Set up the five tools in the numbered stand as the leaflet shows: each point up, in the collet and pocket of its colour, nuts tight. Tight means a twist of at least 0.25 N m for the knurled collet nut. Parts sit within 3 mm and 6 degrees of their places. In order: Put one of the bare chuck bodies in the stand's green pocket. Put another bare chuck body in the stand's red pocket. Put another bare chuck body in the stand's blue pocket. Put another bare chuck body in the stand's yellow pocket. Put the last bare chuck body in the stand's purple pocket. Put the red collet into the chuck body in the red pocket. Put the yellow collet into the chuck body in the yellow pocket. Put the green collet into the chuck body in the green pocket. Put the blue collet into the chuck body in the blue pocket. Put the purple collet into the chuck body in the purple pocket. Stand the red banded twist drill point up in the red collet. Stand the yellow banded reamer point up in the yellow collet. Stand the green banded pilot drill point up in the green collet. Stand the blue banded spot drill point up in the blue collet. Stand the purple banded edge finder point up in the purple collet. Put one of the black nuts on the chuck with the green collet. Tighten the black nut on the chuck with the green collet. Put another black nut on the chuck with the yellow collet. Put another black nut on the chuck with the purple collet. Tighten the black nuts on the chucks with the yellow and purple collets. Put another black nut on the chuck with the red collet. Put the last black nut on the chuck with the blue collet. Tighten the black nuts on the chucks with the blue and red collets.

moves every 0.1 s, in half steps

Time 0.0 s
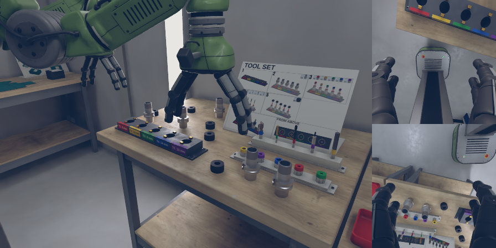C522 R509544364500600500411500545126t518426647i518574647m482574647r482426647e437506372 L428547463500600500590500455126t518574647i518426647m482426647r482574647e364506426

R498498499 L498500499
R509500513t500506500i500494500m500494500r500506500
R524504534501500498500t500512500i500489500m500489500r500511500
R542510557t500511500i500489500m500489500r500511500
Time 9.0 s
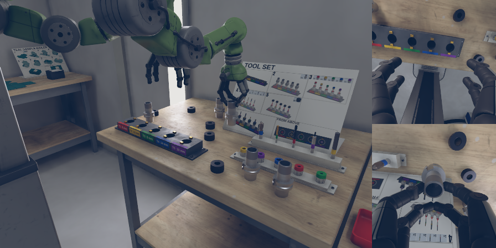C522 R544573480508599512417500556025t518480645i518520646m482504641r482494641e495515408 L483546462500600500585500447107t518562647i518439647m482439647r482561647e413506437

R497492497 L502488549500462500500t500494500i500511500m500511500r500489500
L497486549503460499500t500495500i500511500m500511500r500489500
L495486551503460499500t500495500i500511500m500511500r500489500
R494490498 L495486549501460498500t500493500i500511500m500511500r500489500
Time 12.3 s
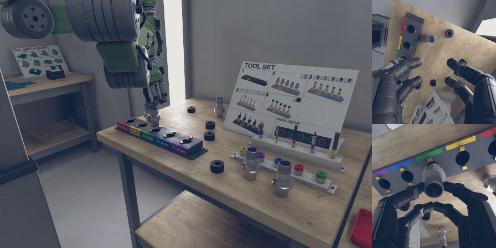C522 R470572480512599507448500585025t518480645i518520646m482504641r482494641e465525400 L463530524500600500537500593041t518529646i518472646m482472646r482528646e419496466

hold
R499494497
hold
R499498497
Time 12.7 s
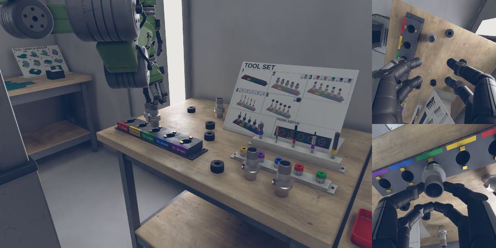C522 R470572480512599507448500585025t518480645i518520646m482504641r482494641e465525400 L463530524500600500537500593041t518529646i518472646m482472646r482528646e419495466

R499508497
R499514497
R499512497
R499508497
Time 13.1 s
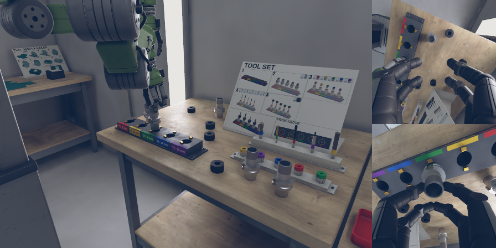C522 R470575480512599507448500585025t518480645i518520646m482504641r482494641e465525399 L463530524500600500537500593041t518529646i518472646m482472646r482528646e419495466

R499504496
R499500496
R499498497
R499498497
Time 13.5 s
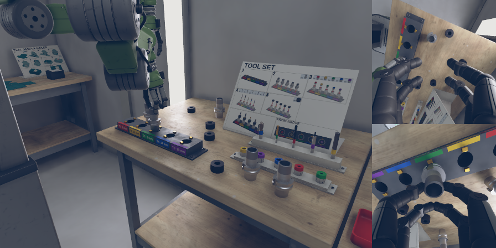C522 R470577480512599507448500585025t518480645i518520646m482504641r482494641e465526399 L463530524500600500537500593041t518529646i518472646m482472646r482528646e419495466

R501500498
R501500496
R499498496
R499496496
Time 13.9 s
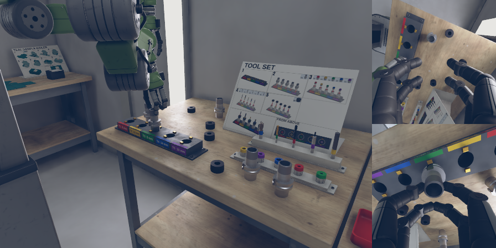C522 R470578480512599507448500585025t518480645i518520646m482504641r482494641e465526399 L463530524500600500537500593041t518529646i518472646m482472646r482528646e419495466

hold
hold
R501508496
R501522496
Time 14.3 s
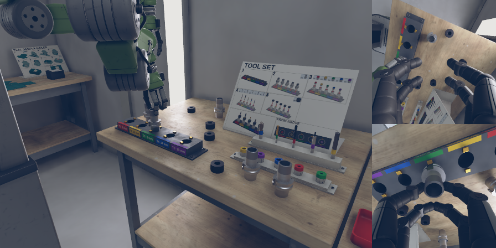C522 R470579480512599507448500585025t518480645i518520646m482504641r482494641e465526399 L463530524500600500537500593041t518529646i518472646m482472646r482528646e419495466

R499526496
R499518497
R499508497
hold
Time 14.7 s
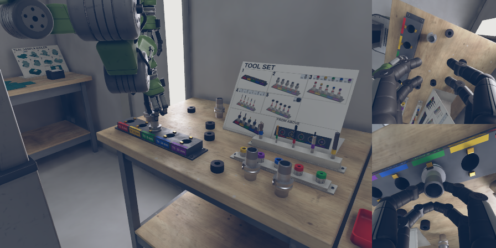C522 R470584480512599507448500585025t518480645i518520646m482504641r482494641e465527398 L463530524500600500537500593041t518529646i518472646m482472646r482528646e419495466

hold
hold
R501500498500502500500t500520493i500469486m500485492r500516492
R501498498t500507498i500489497m500495498r500506498
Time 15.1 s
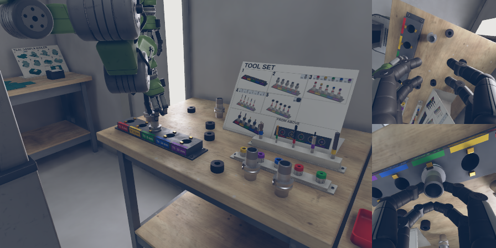C522 R470584480512599507448500586025t518479646i518520646m482504641r482494641e465527398 L463530524500600500537500593041t518529646i518472646m482472646r482528646e419495466

Rt500500499i500501500m500501500r500499500
Rt500499500i500501500m500501500
Ri500502500m500501500r500499500
Rt500499500i500502500m500502500r500498500
Rt500495500i500506500m500508501r500492501
R499498496t500492500m500516503r500486503
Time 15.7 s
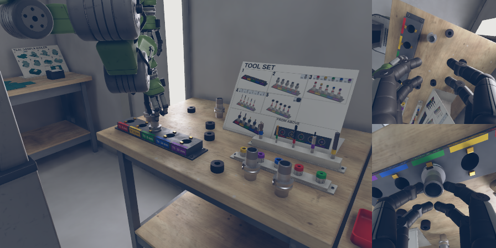C522 R470584480512599507448500586033t518475646i518524647m482508642r482490642e465527399 L463530524500600500537500593041t518529646i518472646m482472646r482528646e419495466

Rt500494500m500517504r500485504 L499498497500498500500t500499500i500501500m500501500r500499500
R499484497t500499500m500513503r500488503 L494506498501492498500t500498500i500504500m500504500r500496500
R501466496t500503500i500500499m500507502e503496505 L491514501501484498500t500499500i500500501m500500501r500500501e494510500
R513450485502498501500i500499500m500504501r500497501e505496491 L486526504499474497500t500497499i500504499m500504499r500496499e492514500
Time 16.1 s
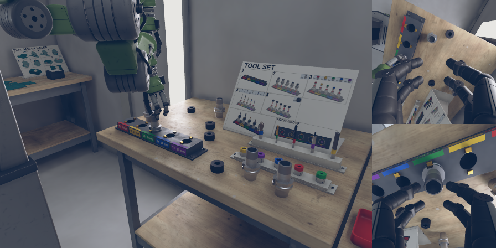C522 R470580480512599507448500586041t518471646i518528647m482525646r482474646e465527399 L462532524501600500532500595038t518527646i518474646m482474646r482526646e419497466

R531446468500496500500r500498501e505500491 L484532505499468497500t500500501i500499500m500499500r500501500e489522501
R554458446500494500500e516502463 L486536504501464496500e490532499
R572476430e518504443 L489538503501464496500t500501501
R583488421498496499500e511502464 L491538501501464496500e489528495
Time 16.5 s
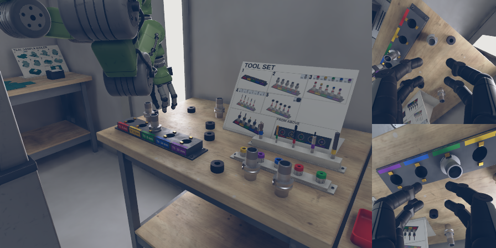C522 R480572470511599509446499584038t518473646i518527647m482527646r482473647e468527390 L459540526503600500507500600038t518527647i518473646m482473646r482527646e416503466

R584498419498496499500 L492542500501464496500e490526493
R584500419501494498500e507508437 L494542500501464496500
R582502419499494497500e503502442 L493542502501464496500
R584500419e500500452 L493540502501462496500
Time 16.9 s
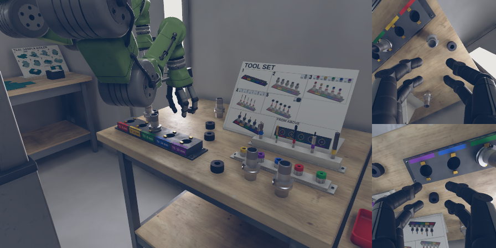C522 R498571454511599509442499582038t518473646i518527647m482527646r482473647e470529377 L458549527505600501481500598038t518527647i518473646m482473646r482527646e414509464

R584502419498496499500e496500459 L494542500501462496500
R583500421499494497500 L494542498501464496500
R582502419 L496544499501464496500
R584500419499496497500 L496544499503464497500
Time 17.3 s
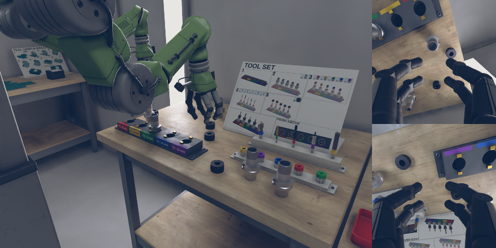C522 R515571438511599509440499580038t518473646i518527647m482527646r482473647e469529369 L457558527507600503455500589038t518527647i518473646m482473646r482527646e412516462

R584502419498496499500 L496542499504464495500
R584500419498496499500 L497544497504464495500
R582500419499496497500 L499544497503464497500
R581504420499494497500 L499542497503464499500
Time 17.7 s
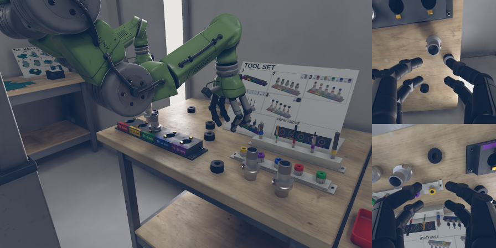C522 R533571421510599510437499578038t518473646i518527647m482527646r482473647e469529367 L456568527509599507433500574038t518527647i518473646m482473646r482527646e410522459

R581508422 L498540499503466497500
R566518437498496499500 L498536499503470497500
R542530459 L499528497503476499500
R520526477499498497500 L499516497503486499500
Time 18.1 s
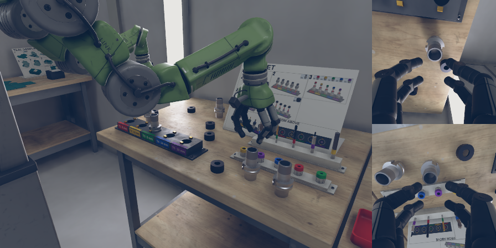C522 R546575408509599510435499576038t518473646i518527647m482527646r482473647e473529369 L456576527508599511418500557038t518527647i518473646m482473646r482527646e410525457

hold
R499500497
hold
hold
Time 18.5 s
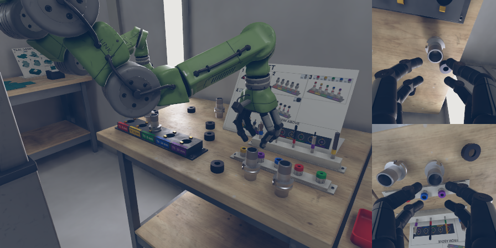C522 R547576407510599510434500575038t518473646i518527647m482527646r482473647e473529368 L456576527508599512417500556038t518527647i518473646m482473646r482527646e409526456

hold
hold
R498500499 L497500501
hold
hold
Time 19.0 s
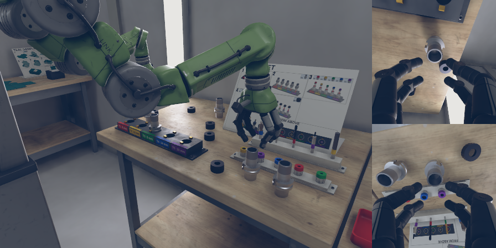C522 R547577407510599509434500575038t518473646i518527647m482527646r482473647e473529368 L456577528508599512417500556038t518527647i518473646m482473646r482527646e409526456

hold
R496508501500494500500 L498516499
R495518503500486500500 L498532499
R494528505500480500500 L498540499
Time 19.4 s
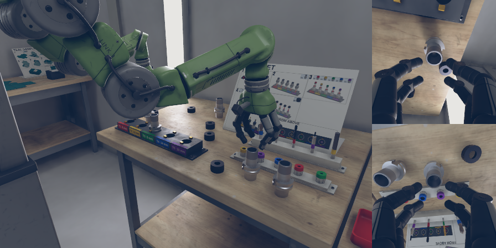C522 R547579408510599510431500572038t518473646i518527647m482527646r482473647e472530368 L456580528508599512417500556038t518527647i518473646m482473646r482527646e409526456

R495532503500478500500 L498536499
R496528501500480500500 L499520497500500500500
R498520499500486500500t500502500i500497500m500498500r500503500 L499506497t500496499i500502500m500502500r500498500
R499512497501492498500t500508500i500491500m500492500r500509500 Lt500491499i500508500m500508500r500492500
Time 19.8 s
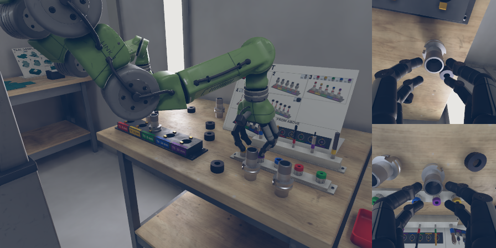C522 R546585409508599511422500562037t518473646i518527647m482527646r482473647e472531368 L456585528508599511417500556037t518526647i518473646m482473646r482527646e409527456

R499506497t500511500i500488500m500489500r500512500 L499502497t500489499i500511500m500511500r500489500
Rt500503500i500495499m500496500r500505499 Lt500498499i500503499m500503499r500497499
Rt500510496i500483493m500486495r500515494 Lt500490496i500514495m500513495r500487495
Rt500520490i500469484m500475487r500526486 Lt500480491i500528487m500524488r500476488
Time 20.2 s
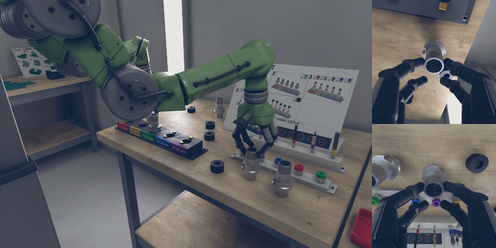C522 R546585408509599511421500561027t518478647i518521647m482517645r482484645e472531368 L456585528508599512417500556027t518521646i518478646m482482645r482518645e409527456

Rt500526487i500463479m500469482r500531482 Lt500474488i500535481m500531483r500469483
Rt500525488i500464481m500479488r500520488 Li500534482m500521488r500479488
Rt500527488i500462480m500479489r500520490 Lt500473487i500537481m500519490r500481490
Lt500473488i500536482
Rr500520489
hold
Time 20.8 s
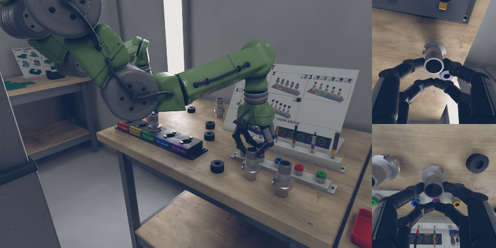C522 R546586409509599511421500561025t518480646i518520646m482506641r482496641e472531368 L456586528508599512417500556024t518519646i518479646m482495640r482505640e409527456

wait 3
R497496497
hold
R499498497
hold
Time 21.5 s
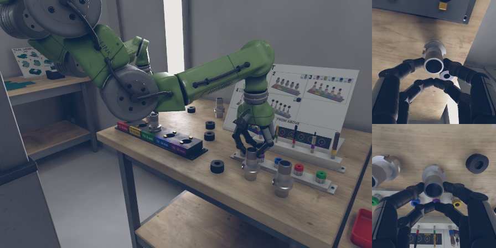C522 R546586408509599511421500561025t518480646i518520646m482506641r482496641e471531368 L456586528508599512417500556024t518519646i518479646m482495640r482505640e409527456

R498494499 L498496499
R498490499 L498492499
R499484497 L498484499
R501476498 L498476499
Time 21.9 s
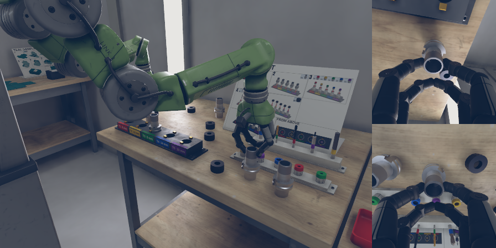C522 R546584408509599511421500561025t518480646i518520646m482506641r482496641e471531368 L456585528508599511417500556024t518519646i518479646m482495640r482505640e409527456

R492464504500496500500 L499470497500506500500i500538480
R481448513500490500500 L495466494500520500500
R467448525500484500500 L493462489500532500500
R450458541499482502500 L488464486500536500500
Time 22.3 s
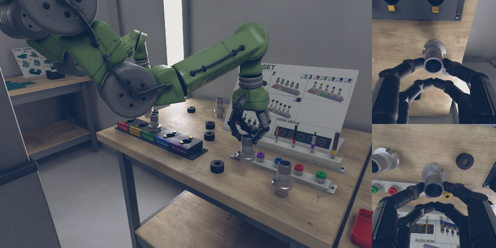C522 R542576413508599512416500554025t518480646i518520646m482506641r482496641e471529368 L455578527510599510427500569024t518519646i518479646m482495640r482505640e408526455

R438470552499480502500 L484470483500536500500
R436478558500482500500 L484474478500538500500
R434486557500482500500 L484478476498538499500
R434488557499482502500 L483478474497536501500
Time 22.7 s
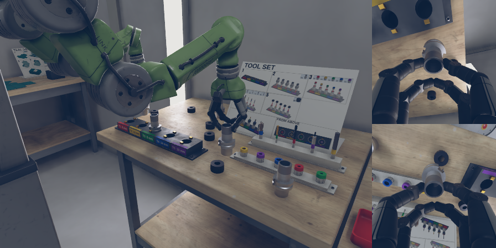C522 R528572425507599512410501543025t518480646i518520646m482506641r482496641e468528367 L452574522513599507449500586024t518519646i518479646m482495640r482505640e406526453

R434488557501482503500 L481480473499536502500
R434488557501482503500 L480482471500538500500
R434488557500484500500 L480484469500538500500
R436488558500484500500 L478484468499536502500
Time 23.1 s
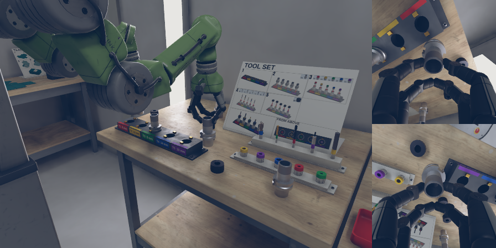C522 R514571438505599513405501531025t518480646i518520646m482506641r482496641e468528368 L449571516514599504474500597024t518519646i518479646m482495640r482505640e403526448

R436488558501482503500 L478484468499536502500
R437488556501482503500 L479486466499538502500
R435488555502482501500 L479488466499538502500
R435486555502484501500 L478490468500536500500
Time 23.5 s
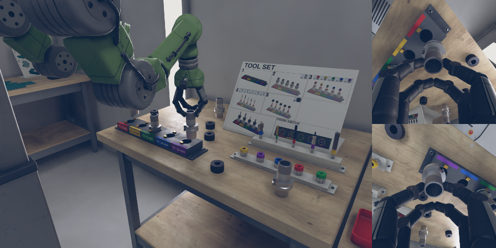C522 R501570450503599514402501519025t518480646i518520646m482506641r482496641e470528372 L444569510514599500501499600024t518519646i518479646m482495640r482505640e400525444

R437486556499484502500 L480492471500536500500
R437488556499482502500 L482494471499538502500
R437490556502482501500 L485498474499538502500
R440498553502482501500 L488504479497536501500
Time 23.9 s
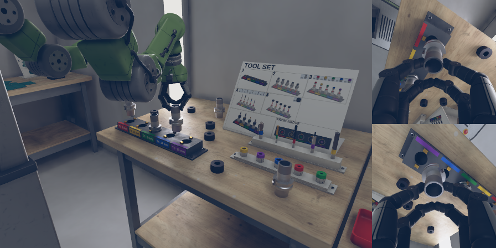C522 R488568463501599514400501506025t518480646i518520646m482506641r482496641e470527380 L441570505514599496528500596024t518519646i518479646m482495640r482505640e397524440

R451506543499484502500 L491508482500532500500
R469516526499486502500 L493508489500526500500
R484516510502490501500 L496506492499516502500
R496506501502496501500
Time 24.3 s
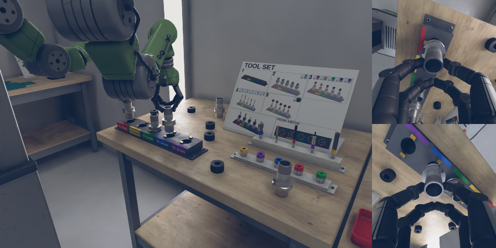C522 R481572468500599514400500497025t518480646i518520646m482506641r482496641e470527385 L440572503513599493543501590024t518519646i518479646m482495640r482505640e397523439

hold
L499494496502500501500
hold
hold
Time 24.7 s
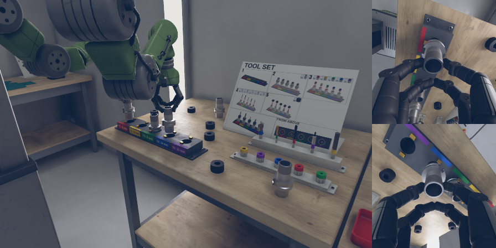C522 R482572468499599514400500497025t518480646i518520646m482506641r482496641e470528385 L440572503513599494543500590024t518519646i518479646m482495640r482505640e397523439

hold
hold
R502496494 L499494496
L500494494
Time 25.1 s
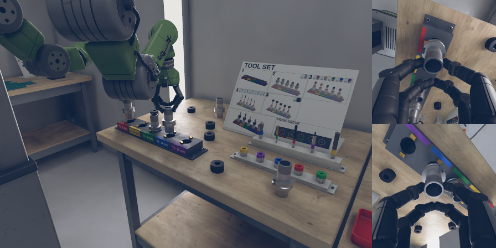C522 R482572468499599514400500497025t518480646i518520646m482506641r482496641e470528385 L440572503513599494543500590024t518519646i518479646m482495640r482505640e397523439

hold
hold
hold
R499502497 L501502498
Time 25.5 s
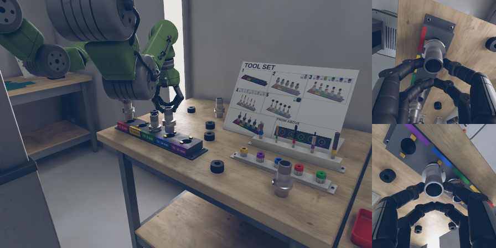C522 R482572468499599514400500498025t518480646i518520646m482506641r482496641e470528385 L440572503513599494543500590024t518519646i518479646m482495640r482505640e397523439

R498510499498498499500 L503510499
R499514497 L503512499
R501510498 L501508498
R499504497 L499504497
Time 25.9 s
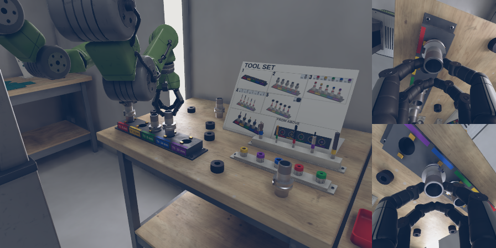C522 R482576468499599513400500497025t518480646i518520646m482506641r482496641e470528385 L440576503512599494543500590024t518519646i518479646m482495640r482505640e397524439

R499500496 L499500497
R499500496
L499498496
R499500497 L499500496
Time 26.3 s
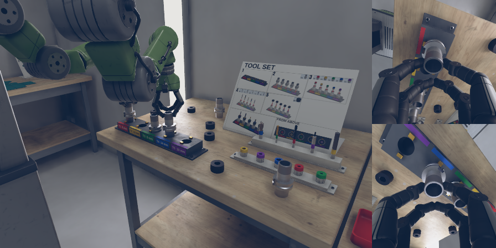C522 R482577468500599514400500497025t518480646i518520646m482506641r482496641e470529385 L440577503513599494543500590024t518519646i518479646m482495640r482505640e397525439

R499502496 L499502497
R499500496
hold
hold
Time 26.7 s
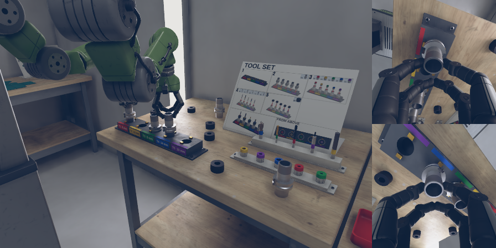C522 R482578468499599513400500497025t518480646i518520646m482506641r482496641e470529385 L440578503513599494543500590024t518519646i518479646m482495640r482505640e397525439

R501508496 L499508496
R501520496500502500500 L499520496
R501524496 L499524496
R499518497 L501516498
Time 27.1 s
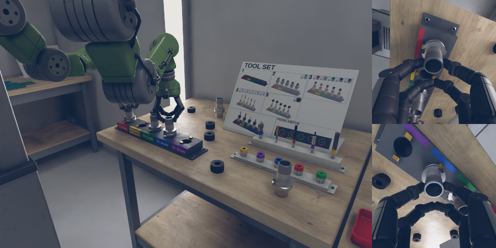C522 R482583468499599513400500497025t518480646i518520646m482506641r482496641e470530384 L440583503512599494543500590024t518519646i518479646m482495640r482505640e397526438

R499508497 L501508498
hold
R499496496 L499496496
hold
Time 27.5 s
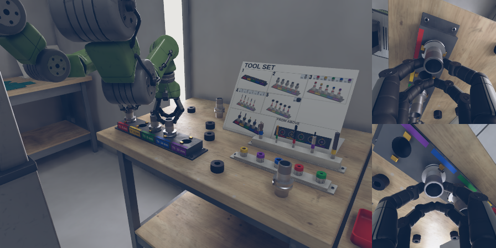C522 R482584468500599514400500498025t518480646i518520646m482506641r482496641e470530384 L440583503512599494543500590024t518519646i518479646m482495640r482505640e397527438

R501500498t500520491i500469486m500484491r500516491 L499500496500502500500t500480492i500530487m500515493r500485493
Rt500507498i500489497m500494498r500506498 L499498496t500493498i500511497m500505498r500495498
R499496497t500499500i500501500m500501500r500499500 L499496496t500501500i500499500m500499500r500501500
Rt500499500i500501500m500501500r500499500 Lt500501500
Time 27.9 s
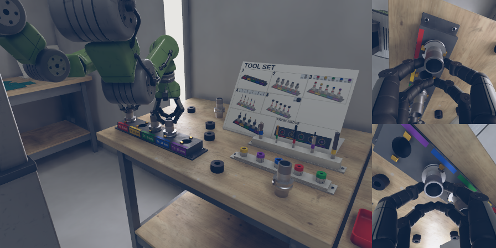C522 R482583468500599513400500498028t518478646i518522647m482507642r482494642e470530384 L440583503512599494544500590028t519521646i518477646m482493641r482507641e397527438

Rt500499500i500501500m500501500r500499500 Lt500501499i500498499m500499499r500501499
Rt500499500i500502500m500502500r500498500 Lt500501500i500498500m500498500r500502500
Rt500495500i500505500m500508501r500492501 Lt500505499i500494500m500492501r500508501
Rt500492500i500507500m500515503r500484503 Lt500508500m500485504r500515504
Rt500494500i500504500m500515504r500483504 Lt500506500i500497500m500484504r500516504
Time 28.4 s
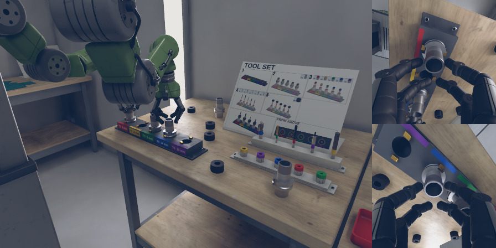C522 R482583468500599513400500497038t518473646i518527647m482515643r482487643e470530384 L440583503512599494544500590038t519526646i518472646m482486642r482514642e397527438

Rt500499500m500512503r500487503 Lt500501501m500488504r500512504
R501492496r500492502 L500492500m500493502r500507502
R501476498m500504501 L500476500m500496501r500504501
R507458490502504501500t500501500i500499500 L508458500501494498500i500501501
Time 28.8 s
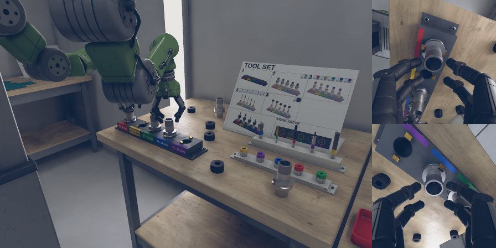C522 R482581468500599513400500497041t518472646i518529647m482526646r482473646e470530384 L440581503512599494544500590040t519528647i518472646m482474646r482526646e397526439

R523442474502514501500 L525444506497482495500
R544440453500522500500 L550440513496472492500i500501500
R561450437498526499500 L575448521497468491500
R573466426498526499500 L592460526497468489500
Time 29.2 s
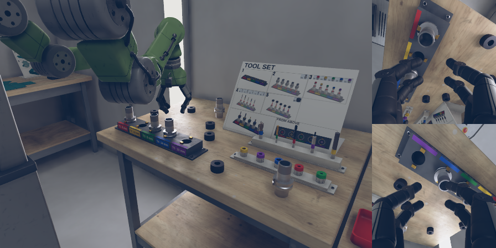C522 R490570460501599514401500511040t518472646i518528647m482527647r482473646e470528379 L450570506518598495528500596039t519527647i518473647m482473646r482527646e400524444

R579476422498524499500e499490456 L597470530497468489500
R579478420498524499500e495490461 L599476531499468489500
R580480418498524499500e494492467 L597476530499470489500
R580482418498524499500e493492475 L596478528502470488500
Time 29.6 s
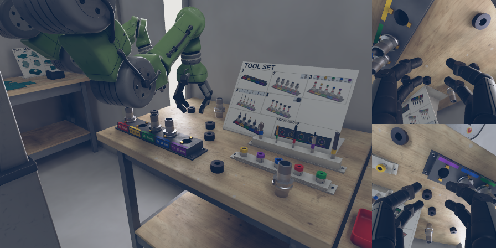C522 R507565444503599514404499528040t518472646i518528647m482527647r482473646e469527370 L471565513526597498505501600039t519527647i518473646m482473646r482527646e410523454

R577484419498524499500 L596482530502468488500
R567496431498524499500 L581494523502470488500
R549514450499520497500 L554510515503474490500
R528520469499514497500 L527520506502482492500
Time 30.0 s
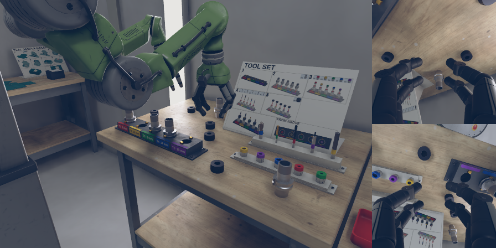C522 R521564430505599513410499543040t518472646i518528647m482527647r482473646e468526367 L488564518532595505484500599039t519527647i518473646m482473646r482527646e418521459

R509512486498508499500 L508512502
hold
L496500499
hold
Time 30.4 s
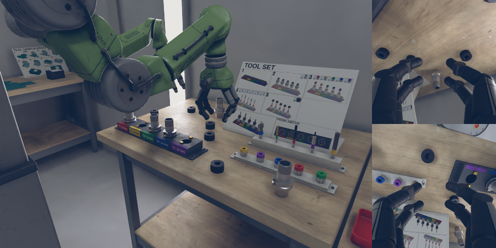C522 R522566428506599513411499546040t518472646i518528647m482527647r482473646e468527367 L490565519534594507480500598039t519527647i518473646m482473646r482527646e418522458

hold
R501500498
L498500499
hold
L498498499
